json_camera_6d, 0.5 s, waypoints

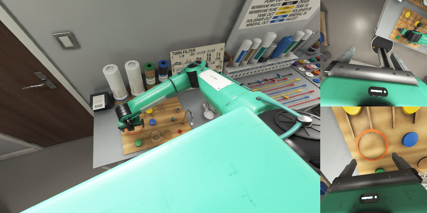R -162 129 738, -1 48 88, 97 -20 12, 110. L -420 13 231, 0 55 84, 90 -36 24, 110. Base. Head -25 57. Camera 750, 0 -55 -84
{"right": {"position": [-0.162, 0.129, 0.738], "rotation": [-0.238, -0.854, 0.462, 0.971, -0.205, 0.120], "gripper": 0.110}, "left": {"position": [-0.420, 0.013, 0.231], "rotation": [-0.431, -0.755, 0.494, 0.902, -0.360, 0.237], "gripper": 0.110}, "base": [0.000, 0.000, 0.000], "head": [-0.444, 0.989]}

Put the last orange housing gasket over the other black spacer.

{"right": {"position": [-0.164, 0.144, 0.770], "rotation": [-0.237, -0.854, 0.463, 0.971, -0.205, 0.120], "gripper": 0.110}, "left": {"position": [-0.419, 0.013, 0.231], "rotation": [-0.431, -0.755, 0.494, 0.902, -0.360, 0.237], "gripper": 0.110}, "base": [0.000, 0.000, 0.000], "head": [-0.443, 0.988]}
